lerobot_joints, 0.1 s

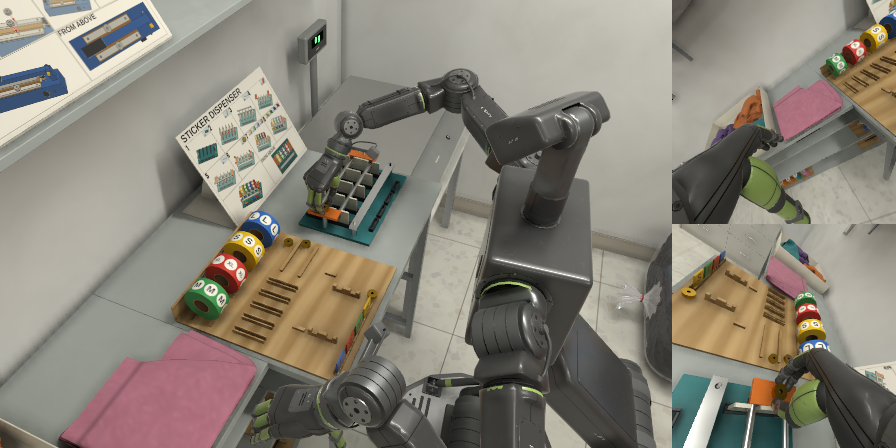R joints 104 57 -114 93 120 -47 -41, 507 -230 863, 0 -1 -100, 43 90 -1, 17, tips 15 32 124, 24 65 126, 6 63 125, -10 42 56, -22 42 51. L joints 141 107 -100 125 -91 96 -161, 311 439 1019, -1 0 -100, -100 0 1, 96, tips 15 12 123, 21 -106 124, 4 -106 125, -13 -107 122, -28 -104 102. Torso joints 327. Base. Camera 147 783 1792, 23 -70 -68, -95 -31 0
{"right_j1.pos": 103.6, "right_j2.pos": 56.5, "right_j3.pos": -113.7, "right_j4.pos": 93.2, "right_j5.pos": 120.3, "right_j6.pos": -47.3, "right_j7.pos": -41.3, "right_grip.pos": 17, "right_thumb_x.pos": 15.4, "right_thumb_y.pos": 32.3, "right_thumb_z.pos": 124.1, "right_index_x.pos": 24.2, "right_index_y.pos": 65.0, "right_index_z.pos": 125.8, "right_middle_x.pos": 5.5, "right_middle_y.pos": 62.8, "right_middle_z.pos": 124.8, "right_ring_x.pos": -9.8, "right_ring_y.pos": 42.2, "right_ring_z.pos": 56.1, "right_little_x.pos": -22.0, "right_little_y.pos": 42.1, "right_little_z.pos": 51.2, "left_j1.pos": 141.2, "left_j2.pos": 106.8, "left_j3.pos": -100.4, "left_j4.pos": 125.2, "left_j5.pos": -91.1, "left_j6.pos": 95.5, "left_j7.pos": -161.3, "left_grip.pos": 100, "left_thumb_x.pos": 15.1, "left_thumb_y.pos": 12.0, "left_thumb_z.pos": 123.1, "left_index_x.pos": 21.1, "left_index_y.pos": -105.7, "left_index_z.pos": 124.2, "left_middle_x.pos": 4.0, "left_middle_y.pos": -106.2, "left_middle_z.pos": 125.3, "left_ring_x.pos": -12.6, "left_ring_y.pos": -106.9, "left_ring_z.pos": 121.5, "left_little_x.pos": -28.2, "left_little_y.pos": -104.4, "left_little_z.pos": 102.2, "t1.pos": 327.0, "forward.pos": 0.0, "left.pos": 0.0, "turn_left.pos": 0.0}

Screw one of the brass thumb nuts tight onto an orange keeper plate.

{"right_j1.pos": 111.5, "right_j2.pos": 57.7, "right_j3.pos": -122.8, "right_j4.pos": 101.6, "right_j5.pos": 105.5, "right_j6.pos": -37.7, "right_j7.pos": -12.2, "right_grip.pos": 2, "right_thumb_x.pos": 16.7, "right_thumb_y.pos": 39.6, "right_thumb_z.pos": 122.0, "right_index_x.pos": 22.4, "right_index_y.pos": 56.7, "right_index_z.pos": 123.0, "right_middle_x.pos": 5.5, "right_middle_y.pos": 58.6, "right_middle_z.pos": 123.0, "right_ring_x.pos": -9.9, "right_ring_y.pos": 41.8, "right_ring_z.pos": 56.2, "right_little_x.pos": -21.5, "right_little_y.pos": 41.7, "right_little_z.pos": 51.3, "left_j1.pos": 141.3, "left_j2.pos": 106.8, "left_j3.pos": -100.3, "left_j4.pos": 125.2, "left_j5.pos": -91.1, "left_j6.pos": 95.6, "left_j7.pos": -161.3, "left_grip.pos": 100, "left_thumb_x.pos": 15.0, "left_thumb_y.pos": 12.0, "left_thumb_z.pos": 123.1, "left_index_x.pos": 21.1, "left_index_y.pos": -105.6, "left_index_z.pos": 124.2, "left_middle_x.pos": 4.0, "left_middle_y.pos": -106.2, "left_middle_z.pos": 125.3, "left_ring_x.pos": -12.6, "left_ring_y.pos": -106.9, "left_ring_z.pos": 121.5, "left_little_x.pos": -28.2, "left_little_y.pos": -104.4, "left_little_z.pos": 102.2, "t1.pos": 327.0, "forward.pos": 0.0, "left.pos": 0.0, "turn_left.pos": 0.0}
